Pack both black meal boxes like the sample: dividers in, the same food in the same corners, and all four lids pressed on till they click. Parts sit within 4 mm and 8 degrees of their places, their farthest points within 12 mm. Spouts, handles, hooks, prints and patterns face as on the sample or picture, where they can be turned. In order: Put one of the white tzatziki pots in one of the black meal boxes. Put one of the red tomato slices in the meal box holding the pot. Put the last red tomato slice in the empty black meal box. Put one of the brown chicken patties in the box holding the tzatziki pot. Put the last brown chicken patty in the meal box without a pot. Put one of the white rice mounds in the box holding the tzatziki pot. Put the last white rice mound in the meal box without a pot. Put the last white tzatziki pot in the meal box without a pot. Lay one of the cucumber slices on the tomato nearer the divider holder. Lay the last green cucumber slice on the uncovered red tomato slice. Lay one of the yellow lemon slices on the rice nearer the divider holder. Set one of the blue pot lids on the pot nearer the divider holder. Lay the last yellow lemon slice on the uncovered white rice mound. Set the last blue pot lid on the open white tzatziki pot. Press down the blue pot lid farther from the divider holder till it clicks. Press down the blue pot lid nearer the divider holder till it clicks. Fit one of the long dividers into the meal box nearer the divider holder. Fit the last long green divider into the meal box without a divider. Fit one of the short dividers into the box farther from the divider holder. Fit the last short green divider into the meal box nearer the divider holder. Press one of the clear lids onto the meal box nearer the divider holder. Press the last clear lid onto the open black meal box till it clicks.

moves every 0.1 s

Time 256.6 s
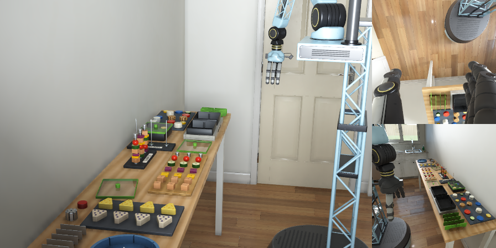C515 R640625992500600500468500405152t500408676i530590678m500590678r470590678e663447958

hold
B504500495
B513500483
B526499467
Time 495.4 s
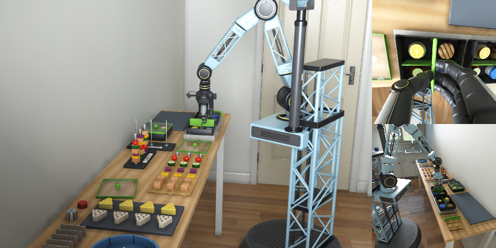C515 R530668912503599514518486597000t500489675i530509677m500508677r470508677e603513881

R500507500
R500505500
hold
hold
hold
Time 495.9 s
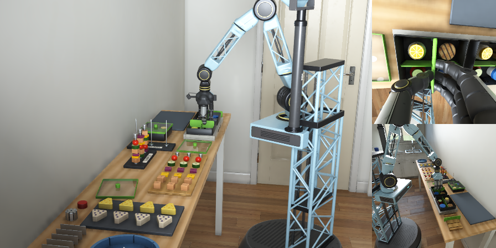C515 R530669912503599514518486597000t500489675i530509677m500508677r470508677e602514881

R501504501
R501508501
R500509500
R500508500
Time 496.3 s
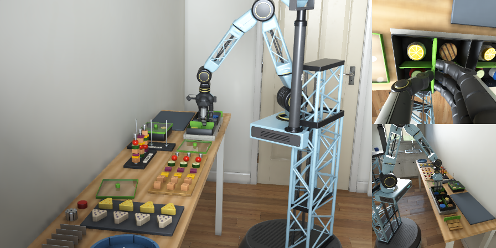C515 R530672912503599514518486597000t500489675i530509677m500508677r470508677e600515880

R501505500
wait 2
R500501500
Rt500525486i500486494m500487494r500486494
Rt500509496i500495498m500495498r500495498
Rt500499500i500501500m500501500r500501500
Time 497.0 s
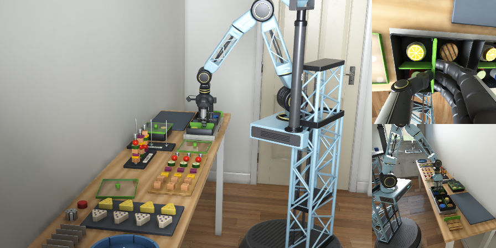C515 R530673912503599514518486597000t500488675i530510677m500509678r470509678e599515880

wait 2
Rt500500499i500501500m500501500r500501500
Rt500498500i500502500m500502500r500502500
Rt500498500i500503500m500503500r500503500
Rt500498500i500502500m500502500r500502500
Ri500501500m500501500r500501500
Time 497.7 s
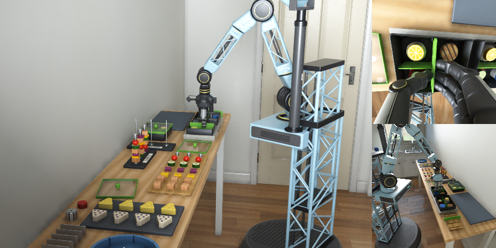C515 R530673912503599514518486597005t500484675i530513678m500513678r470513678e599515880

Ri500501500m500501500r500502500
Rt500499501m500502500
Ri500501500r500502500
Ri500501500
Rt500499500
R500499500
R500492500
R500486499
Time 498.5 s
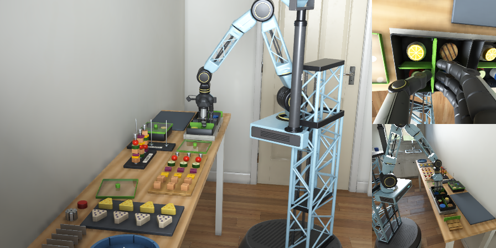C515 R530672912503599514518486597009t500483676i530514678m500515678r470515678e600515880

R499487494496501501500
R498494489492501501500
R497504492493501501500
R499511497
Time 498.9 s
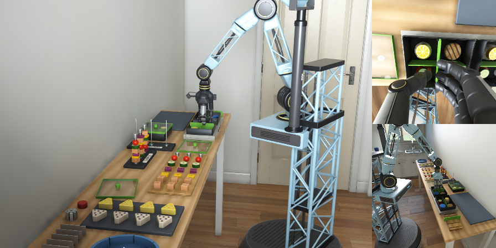C515 R529669908502600506520494598009t500483676i530515678m500515678r470515678e602514883

R500512499
R500511499i500500501
R500508500
hold
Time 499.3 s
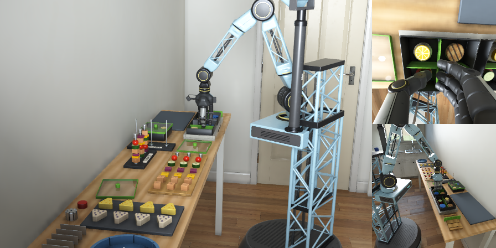C515 R529672909501600506520494598009t500483676i530515678m500515678r470515678e600515883

hold
R500493500m500500501
R501483504
R506483525500500500500
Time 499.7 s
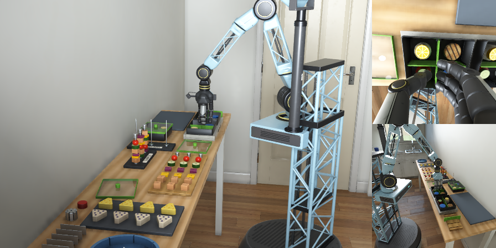C515 R530668910501600506519494598009t500483676i530515678m500515678r470515678e603514883

R511490547501501500500
R512497560
R513499563502501499500
R514500564
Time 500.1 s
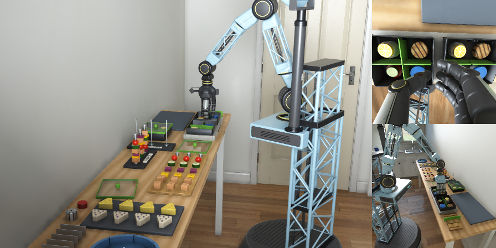C515 R535666936502600507521492597009t500483676i530515679m500515679r470515678e603514890

R514500564502501500500
R514500565503501500500
R514501564503501499500
R514500564503501499500
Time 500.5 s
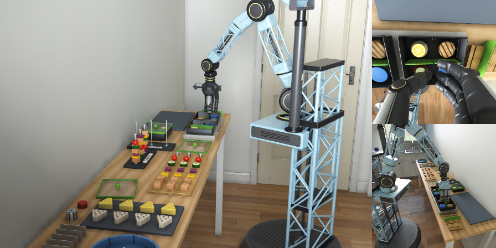C515 R541667964503600509522490597009t500483676i530515679m500515679r470515678e599516899

R514500564503501500500
R514500564503501500500
R513501563503501499500
R513502560503501499500
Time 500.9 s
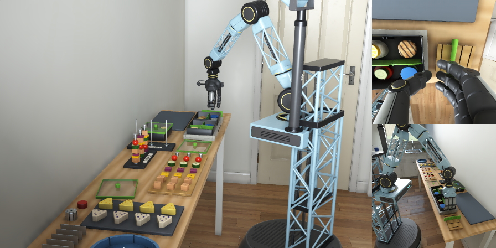C515 R547667992504599512524487596009t500483676i530515679m500515679r470515678e594520911

R512504554502501500500
R508510537
R504515519
R501511506502500500500
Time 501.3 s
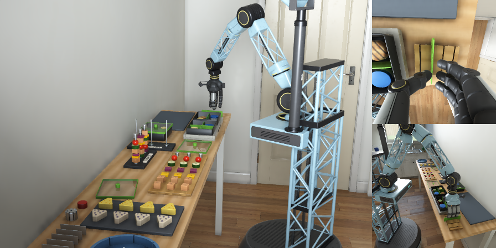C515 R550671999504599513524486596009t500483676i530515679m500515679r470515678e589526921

hold
hold
hold
hold
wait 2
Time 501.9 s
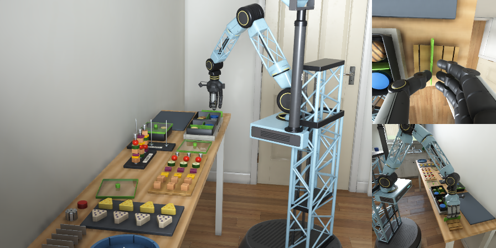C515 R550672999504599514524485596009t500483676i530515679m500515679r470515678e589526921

R500508500
R499516500
R499517500
R500513499
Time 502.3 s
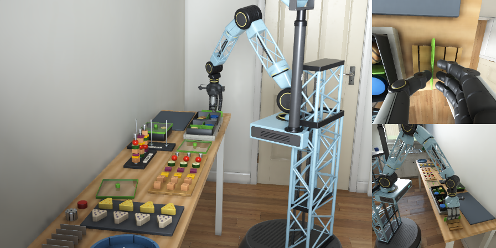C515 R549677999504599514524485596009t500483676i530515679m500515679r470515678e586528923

R500507499
hold
hold
hold
Rt500503500i500495499m500495499r500497500
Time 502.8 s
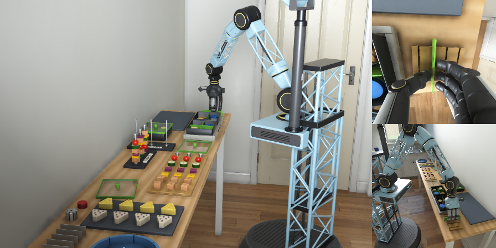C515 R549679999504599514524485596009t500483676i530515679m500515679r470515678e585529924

Rt500504500i500494499m500494499r500495500
Rt500504500i500494500m500494500
Rt500504500i500496500m500495500r500495500
Rt500501500i500501500m500501500r500499500
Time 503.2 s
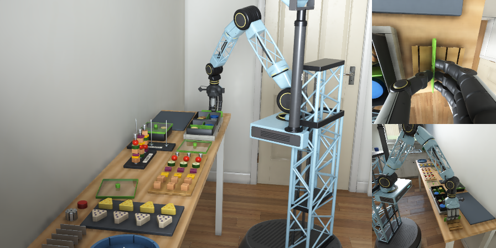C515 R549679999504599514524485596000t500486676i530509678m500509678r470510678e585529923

Rt500513494i500494497m500494497r500494497
Rt500525486i500487494m500487494r500488494
Rt500533479i500481491m500481491r500483491
hold
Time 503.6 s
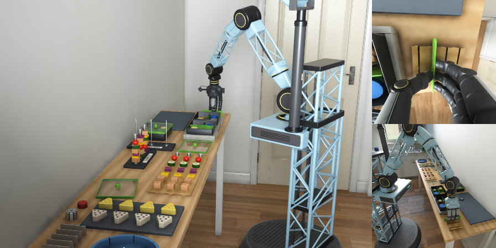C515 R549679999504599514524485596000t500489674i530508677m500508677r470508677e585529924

Rr500483492
Rt500531481i500482491m500482491
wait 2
R500490500
R500478500
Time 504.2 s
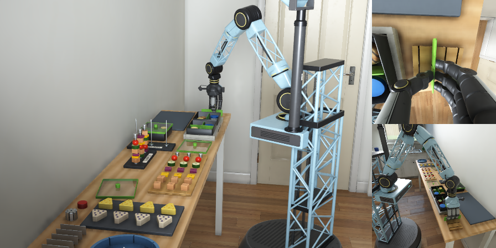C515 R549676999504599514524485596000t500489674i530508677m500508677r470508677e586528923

R500463496
R498456489
R493467470500499500500
R488484450500498500500
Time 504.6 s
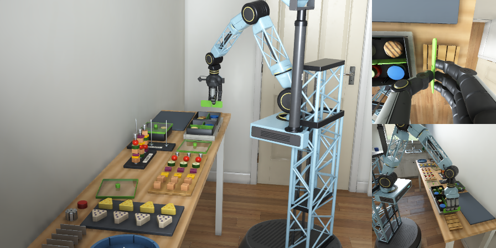C515 R547661997503599515523485596000t500489674i530508677m500508677r470508677e594521913

R485495440500498499500
R486499438499498499500
R487502442499497500500
R488503448
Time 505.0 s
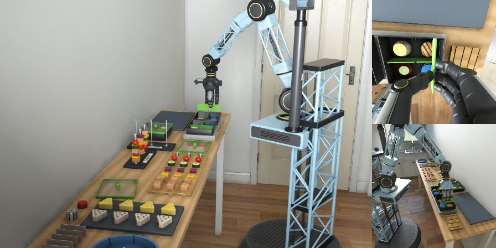C515 R541661971503599515520485597000t500489674i530508677m500508677r470508677e600516901

R491506462499499500500
R494509477
R497506490499499500500
hold
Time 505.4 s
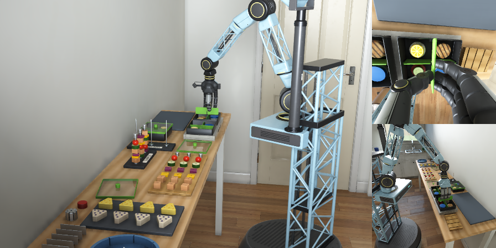C515 R539663962503599515518485597000t500489674i530508677m500508677r470508677e601515897

R500500500
hold
hold
hold
hold
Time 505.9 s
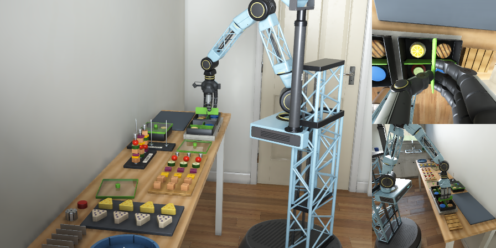C515 R539663962503599514518485597000t500489674i530508677m500508677r470508677e601515897

hold
hold
R502504500
R503507500501500500500
R502508500
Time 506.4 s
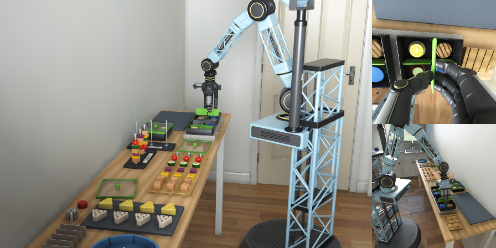C515 R540665962503599515518485597000t500489674i530508677m500508677r470508677e600515897

R501507500i500481491m500481491r500484493
R501507500
R501507500
R501507500
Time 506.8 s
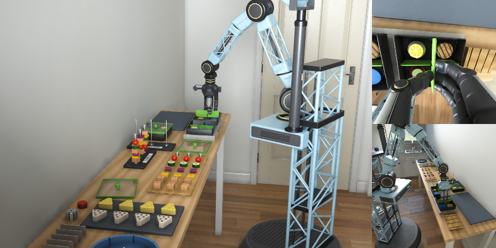C515 R540668962503599515518484597000t500489674i530508677m500508677r470509677e598516897

R500507500
R500505500
hold
hold
R501504500
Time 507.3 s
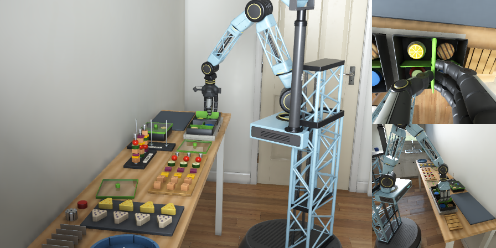C515 R540669962503599515518484597000t500489674i530508677m500508677r470509677e597517898

R501508500
R501509501
R500508501
R501505500
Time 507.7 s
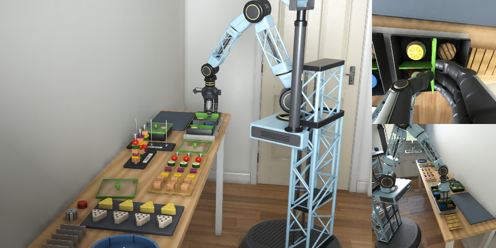C515 R540672962503599515518484597000t500489674i530508677m500508677r470509677e595518899

R501503500
hold
hold
Rt500524488i500486494m500485493r500487495
Rt500508496i500495498m500495498r500496498
Rt500499500i500501500m500501500r500501500
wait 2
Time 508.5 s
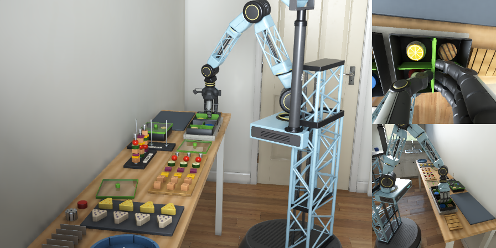C515 R540673962503599515518484597000t500487675i530510678m500510678r470510678e594518899

Rt500500499i500501500m500501500r500501500
R500500501t500498500i500502500m500502500r500502500
hold
Rt500499500
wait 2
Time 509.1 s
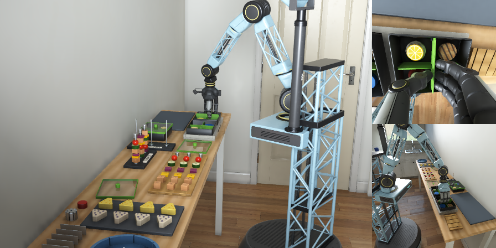C515 R540673962503599515518484597004t500485675i530512678m500512678r470512678e594518899

R500492500
R500485499499500500500
R499486495495500501500
R498494491491500501500i500502500m500502500r500501500
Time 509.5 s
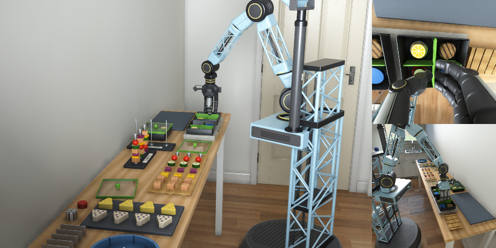C515 R540668960502599511519489598004t500485675i530512678m500512678r470512678e598516899

R498504493493500501500t500499501i500503500r500502500
R499511497497500501500m500502500
R500513499t500499501
R500512500499500500500i500501501m500501501
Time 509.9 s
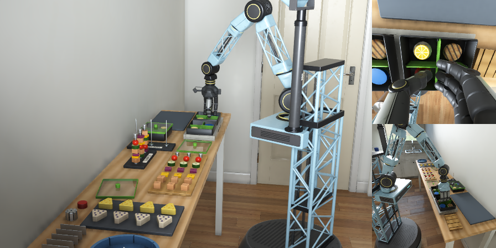C515 R539672959501600506519494598007t500484676i530514677m500514678r470514678e597517902

R500508500i500501501
Rm500502501r500501501
hold
Rr500502501
R500503499m500503501
R500499499
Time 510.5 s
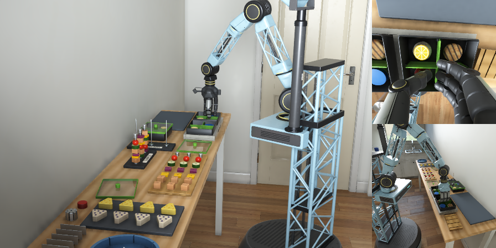C515 R539672959501600506519494598007t500484676i530515678m500514677r470514677e596518902

R501495499r500502501
R501495500m500501501
Rt500499500m500499500r500500501
Rr500499500
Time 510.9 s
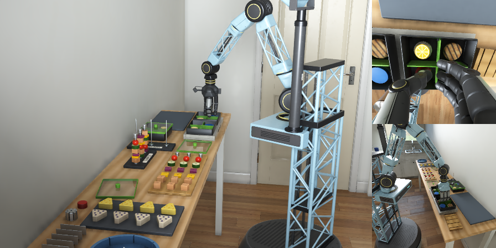C515 R539671959501600505519494598009t500484676i530515678m500516679r470516678e597517902

Rr500499500
R500498499t500498500i500501500m500501500r500501500
R499492497t500495500i500505500m500505500r500505500
R498486492t500492500i500508500m500508500r500508500
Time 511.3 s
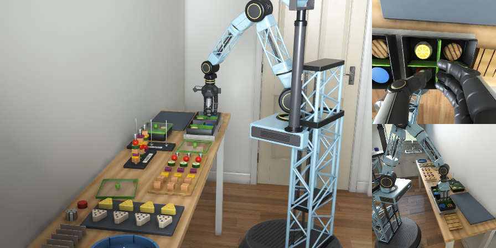C515 R539669958501600505519495598012t500481676i530516678m500517678r470517678e598517901

R494488474t500492500i500508500m500508500r500508500
R489495456499500500500
R486500445
R486500442499501500500
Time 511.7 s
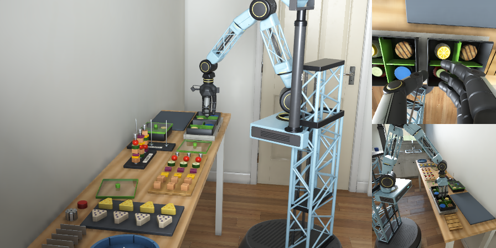C515 R535666942501600505519495598027t500474676i530524678m500524678r470524679e602514894

R486500440
R485501439498500500500
R485501440498500500500
R486501440
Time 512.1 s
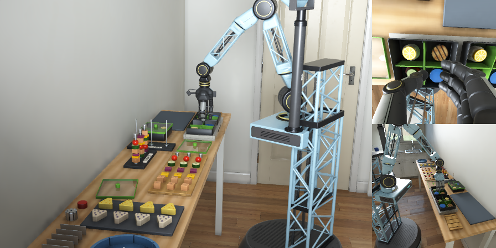C515 R529667915501600504520496598028t500473676i530524678m500525678r470524679e603514886

R486500440498501501500
R485500440
R486500441
R486501441498500500500e493504480
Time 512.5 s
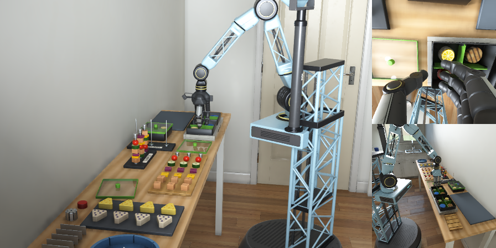C515 R523667889501600503521497598028t500473676i530524678m500525678r470524679e602514879

R485501441
R486502441498500500500
R487508447
R490515457
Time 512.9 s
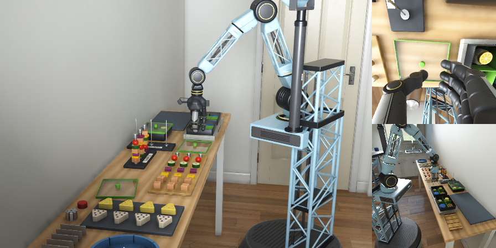C515 R517668864501600501521498598028t500473676i530524678m500525678r470524679e597517869

R494520475499501501500
R498519491
R500511499
R500504501
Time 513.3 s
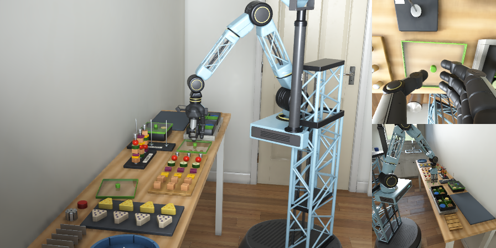C515 R515676857500600501522499598028t500473676i530524678m500525678r470524679e591520865

hold
hold
hold
hold
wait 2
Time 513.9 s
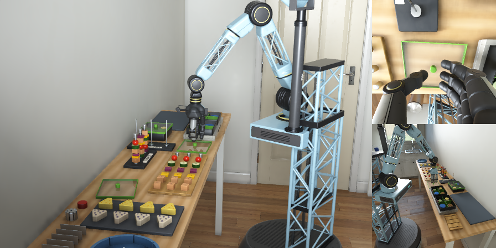C515 R515676857500600501522499598028t500473676i530524678m500525678r470524679e591520866

hold
R500506500499499500500
R501512500
R501514500
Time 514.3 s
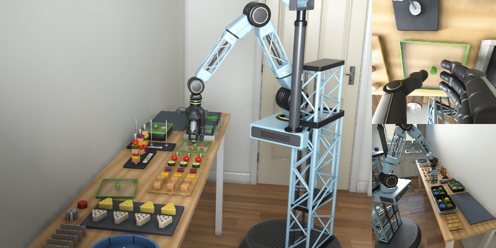C515 R515679857500600500521500598028t500473676i530524678m500525678r470524679e590521866

R501512499
R500510500
R500508500
R500505500
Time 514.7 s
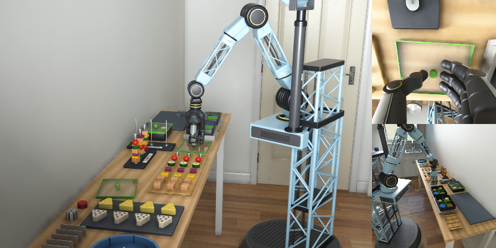C515 R515683857500600500521500598028t500473676i530524678m500524678r470524678e586523865

hold
hold
Rt500503500i500496500m500496500r500496500
Rt500505500i500495500m500495500r500495500
R500501500i500495500m500495500r500495500
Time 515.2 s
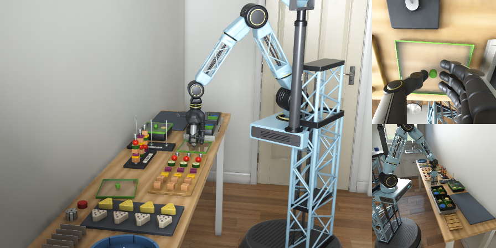C515 R515683857500600500521500598024t500475676i530522678m500522678r470523678e586523865

Rt500505500i500495500m500494500r500494500
Rt500499500i500495500m500495500r500494500
Rt500501500i500499500m500499500r500499500
Rt500504498i500500499m500500499r500499499
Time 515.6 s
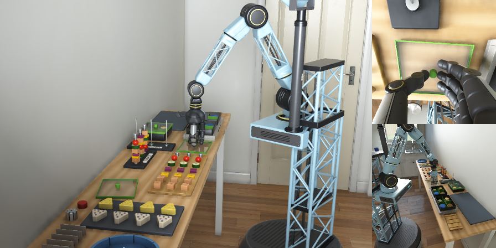C515 R515683857500600500521500598018t500476676i530516678m500517678r470519679e586523865

Rt500508497i500499498m500498498r500498498
Ri500499499
Ri500499500m500497499r500498499
Rt500504499m500496499
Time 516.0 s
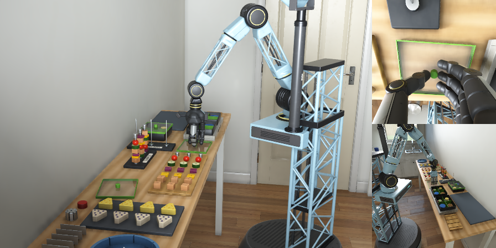C515 R515683857500600500521500598016t500480675i530516677m500519678r470517677e586523865

Ri500499500
Rr500499500
R500496500
R500489500m500495499
R500476500
R501462501t500504499
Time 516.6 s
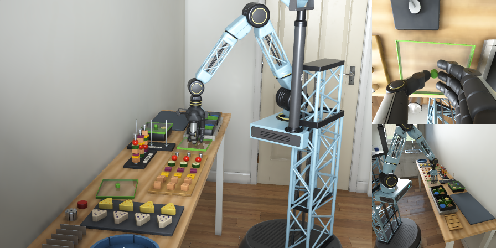C515 R515678857500600500521500598016t500480675i530515677m500519678r470516677e590521866

R503459512
R507466532
R509478549i500499500m500494498r500499500
R512490557500499499500
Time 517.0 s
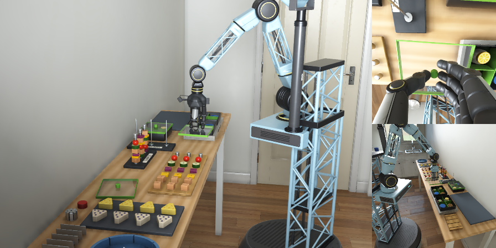C515 R518664869500600500521500598015t500480675i530515677m500519678r470516677e602515873

R512498560
R512500561
R513499561
R513499561501499500500
